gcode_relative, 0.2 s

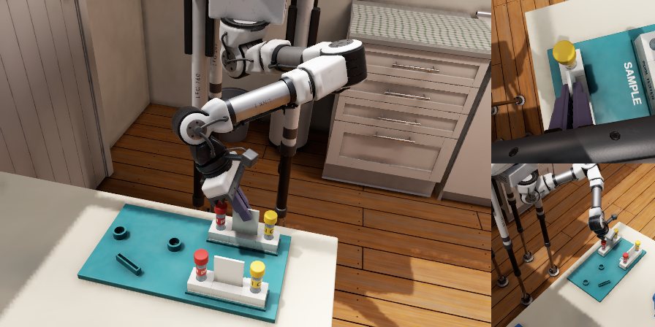R 716 81 100, 4 51 -86, 100 -8 0, 3. Camera 1374 138 716, -80 -8 -59, -14 99 5

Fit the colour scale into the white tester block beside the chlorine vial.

G91 G1 X0.0 Y0.1 Z-1.0 A0.0 B0.0 C0.0 S19.0
